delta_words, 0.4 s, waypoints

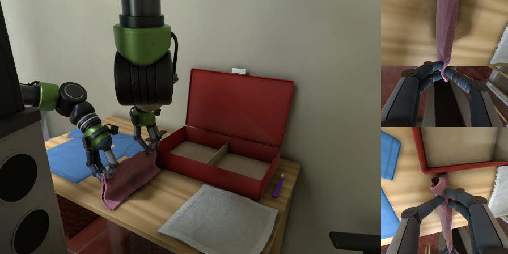R -136 430 825, 15 98 -9, 85 -18 -49, 0, tips 0 -7 142, 12 8 145, -12 8 145. L -235 430 654, 15 99 -9, 85 -17 -50, 1, tips 0 8 143, 12 -10 145, -12 -9 145. Base. Camera 527, 1 39 92, 100 -2 0

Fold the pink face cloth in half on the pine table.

R left 24 down 31 away 15 tipnear 3 tipright 5t500516491i500485493m500485493 L left 25 down 31 away 15 tipnear 3 tipright 5 close 1t500482491i500515493m500514494
